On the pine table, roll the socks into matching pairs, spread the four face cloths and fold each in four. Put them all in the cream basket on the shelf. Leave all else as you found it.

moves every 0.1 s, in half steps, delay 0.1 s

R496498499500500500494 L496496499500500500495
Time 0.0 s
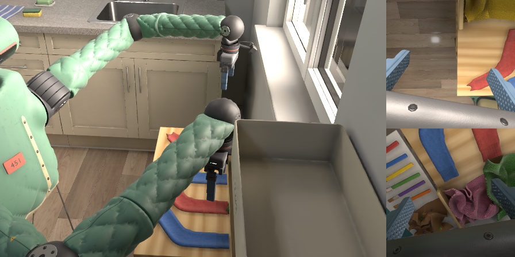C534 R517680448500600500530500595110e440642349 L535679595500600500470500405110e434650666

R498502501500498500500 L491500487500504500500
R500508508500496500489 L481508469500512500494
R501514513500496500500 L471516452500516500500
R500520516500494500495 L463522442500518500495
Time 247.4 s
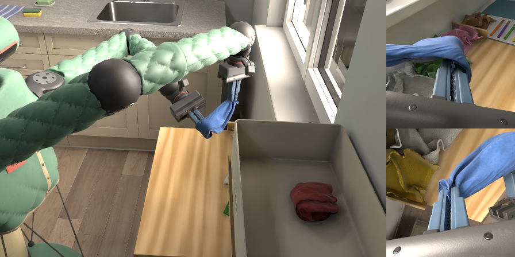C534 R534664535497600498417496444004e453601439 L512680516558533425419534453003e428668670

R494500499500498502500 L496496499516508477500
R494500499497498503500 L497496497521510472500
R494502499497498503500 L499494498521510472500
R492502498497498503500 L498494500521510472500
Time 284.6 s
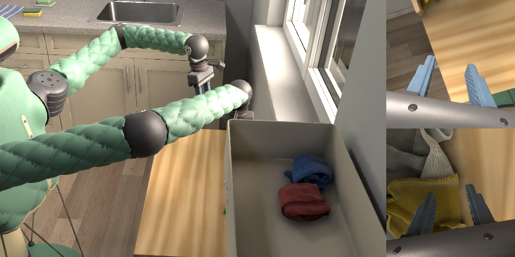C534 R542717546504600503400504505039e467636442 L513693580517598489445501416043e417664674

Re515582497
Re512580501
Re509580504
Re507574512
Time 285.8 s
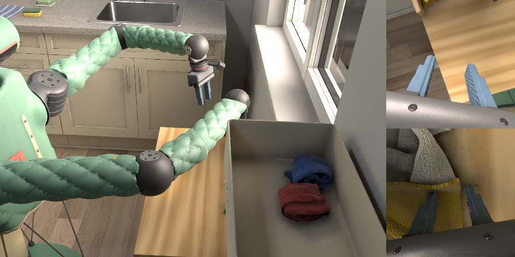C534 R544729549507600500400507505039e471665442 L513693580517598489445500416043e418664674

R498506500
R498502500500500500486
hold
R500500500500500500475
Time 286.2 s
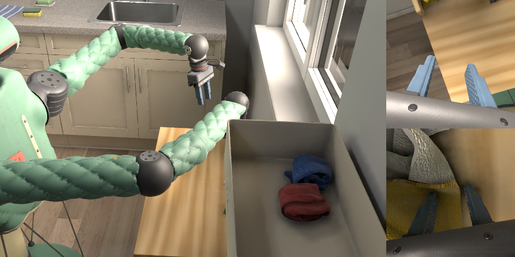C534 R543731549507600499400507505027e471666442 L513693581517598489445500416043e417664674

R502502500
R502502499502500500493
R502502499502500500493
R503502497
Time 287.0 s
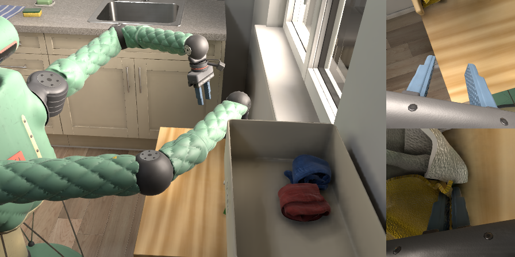C534 R545731549507600499400507505004e471666444 L513693581517598489445500416043e417664674

R489472495501502502500
R487460493501502504500
R487458495501500504500
R488466497
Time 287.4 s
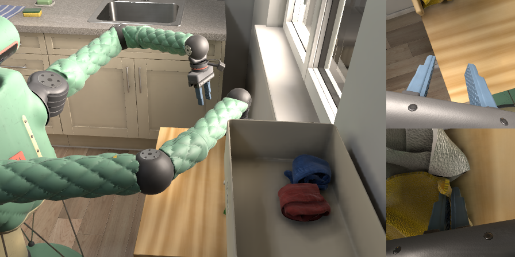C534 R544726548505600499400505506004e471664442 L513693581517598489445500416043e417664674

R492478498500500502500
hold
R496496499
hold
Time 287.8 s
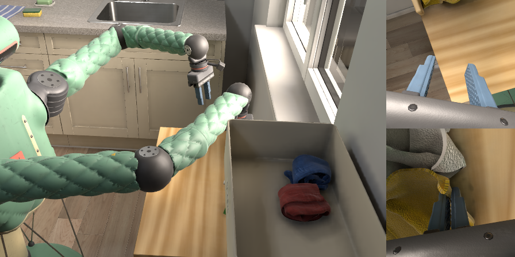C534 R543722548503600499400504506004e471662442 L513693581517598489445500416043e417664674

hold
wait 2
R498496500
hold
hold
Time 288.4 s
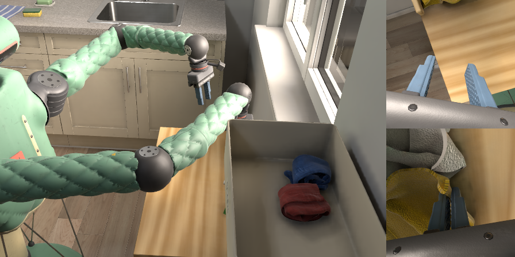C534 R543722548503600499400504506004e471661442 L513693581517598489445500416043e417664674

R481484493501500502500
R464472487
R451462482501500502500
R443460480
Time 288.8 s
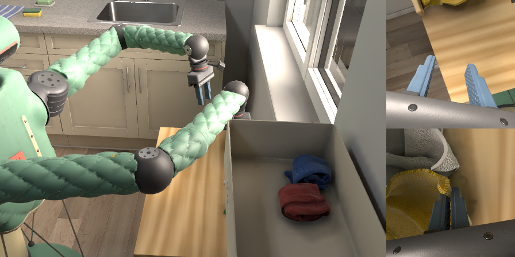C534 R538718546503600500400503506004e471660438 L513693581517598489445500416043e417664674

R439460479499500504500
R440460477
R442468476501500504500
R445478472501500504500
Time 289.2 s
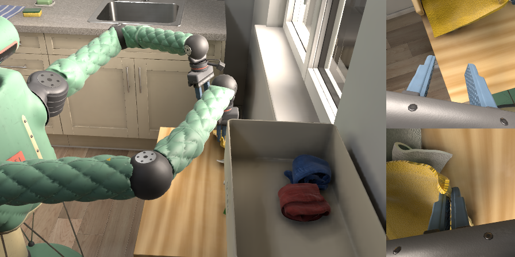C534 R526711542502600500400502506004e471655429 L513693581517598489445500416043e417664674

R450490467499498504500
R454498462500494502500
R454504454500494502500
R453508447500494502500
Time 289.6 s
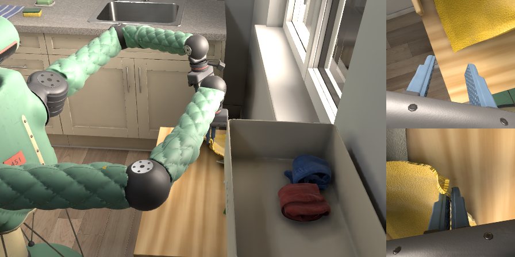C534 R516710535500600500400500503004e470654418 L513693581517598489445500416043e417664674

R453512441500492502500
R455514438500492502500
R456514434500492502500
R458516434500494500500
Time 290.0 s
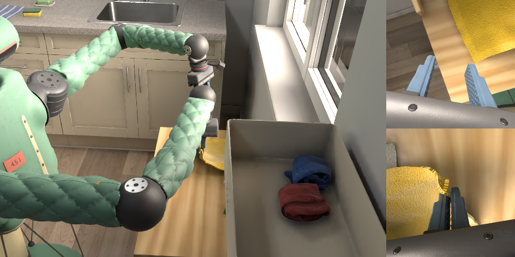C534 R507713523500600500400500498004e468655404 L513693581517598489445500416043e417664674

R460516437500494500500
R463516440500492502500
R466514444500492502500
R471510452500492500500
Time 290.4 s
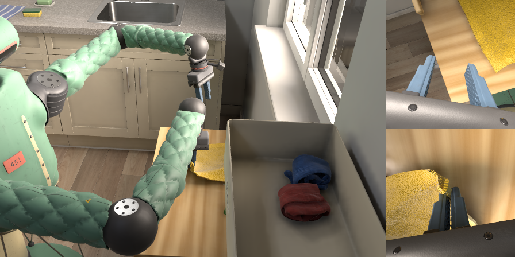C534 R499717510500600500400500493004e465657390 L513693581517598489445500416043e417664675

R475508459500492500500
R481506469500494502500
R487502485500496502500
hold
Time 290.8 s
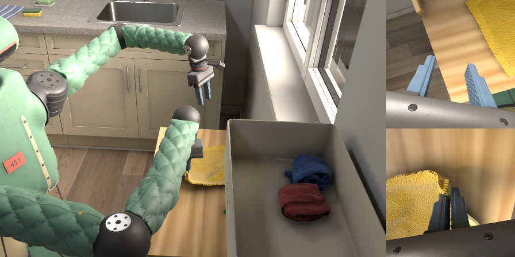C534 R495719502500600500401500489004e462658381 L513693581517598489445500416043e417664675

hold
hold
R499496498
hold
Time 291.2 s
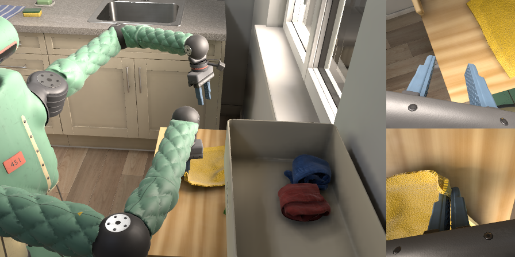C534 R495719502499600500401499489004e461659381 L513693581517598489445500416043e417664675

hold
R489502495500496500500
R479508493500494500500
R470514489500494500500
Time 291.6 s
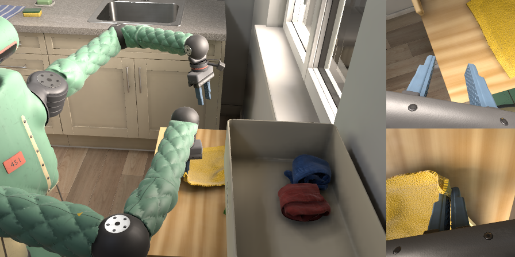C534 R494720502499600500401499487004e461659380 L513693581517598489445500416043e417664674

R466514488500494500500
R464516487
R462516489500496500500
R464516489500494500500
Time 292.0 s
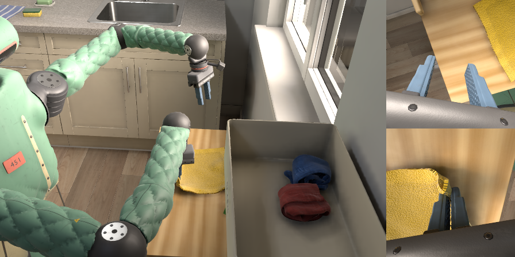C534 R487723499500600500401500484004e460660377 L513693581517598489445500416043e417664675

R467514490500494500500
R471512491500494500500
R471510491
R473510493500496500500
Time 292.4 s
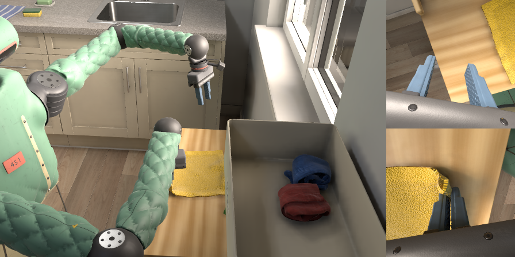C534 R481727497500600500402500481004e459662374 L513693581517598489445500416043e417664675

R475510494500496500500
R479508493500496500500
R483504494
R488502497
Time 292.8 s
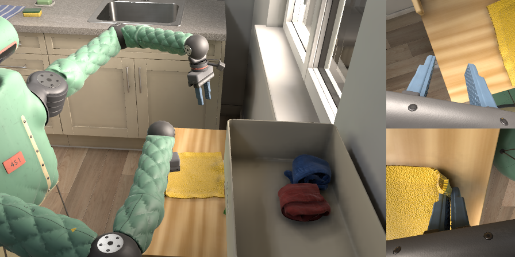C534 R476729496500600500402500479004e458664372 L513693581517598489445500416043e417664675

R494500499500498500500
hold
R498496500
hold
R498496500500500500516
R496496499
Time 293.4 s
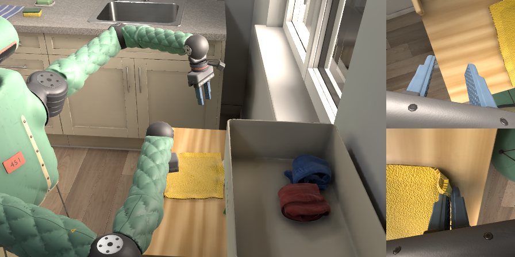C534 R475729496500600500402500478004e458664372 L513693581517598489445500416043e417664675

R494494499500500500536
R490490500
R492484500
R499472504
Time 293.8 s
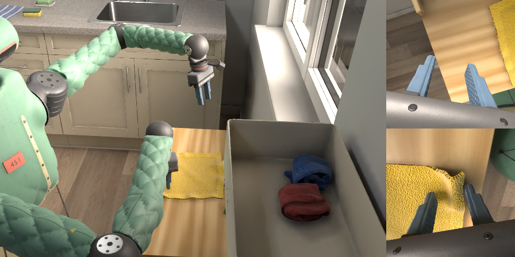C534 R474728496500600499402500478040e458663372 L513693581517598489445500416043e417664675

R505458505
R508446508
R508444508
R507452506
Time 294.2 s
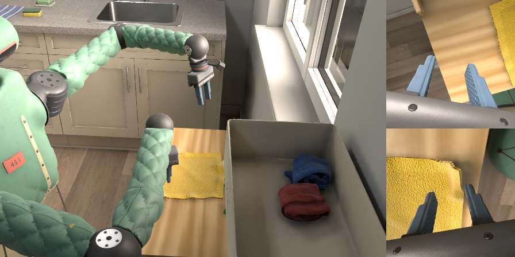C534 R476721497500600499402500478040e458660373 L513693581517598489445500416043e417664675

R505462503
R502480500
hold
R498498500
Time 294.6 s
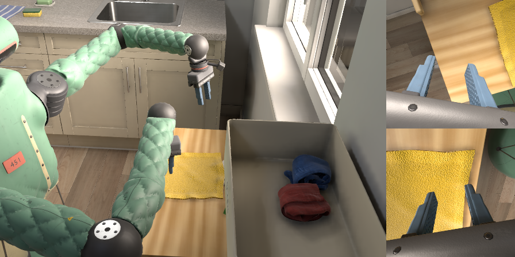C534 R477714498500600499402500478040e458656374 L513693581517598489445500416043e417664674

hold
hold
R509496496502502500500 L501504486501512502500
R524496495502504500500 L507510473505526503497
R537496492500506502500 L511516462507532504500
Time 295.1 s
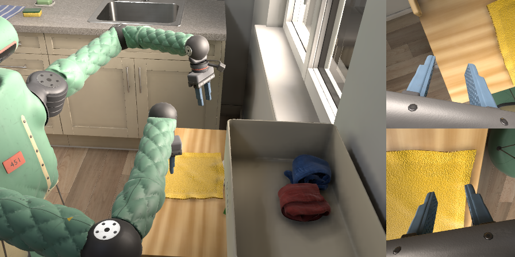C534 R479714498500600500402500479040e458656374 L514694579516598489441500420043e418664674

R541496491500508502497 L512518458508532502500
R543494492 L511522453508532502500
R546494491500506500500 L512522449507532504500
R550494490500506500500 L515524448507532504500e568532465
